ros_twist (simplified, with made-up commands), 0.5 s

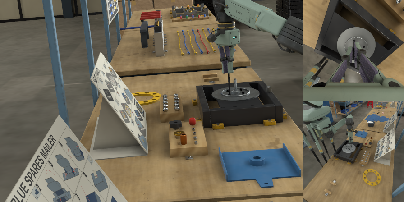R 565 -6 175, -1 2 -100, 53 -85 -3, 4. Base. Camera 797 1758 614, 4 -96 -29, -100 -1 -9

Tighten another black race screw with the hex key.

twist: {linear: {x: 0.002, y: 0.004, z: -0.002}, angular: {x: 0.01, y: 0.01, z: -2.23}}
gripper: {position: 0.000}
cmd_vel: {linear: {x: 0.000, y: 0.000}, angular: {z: 0.000}}
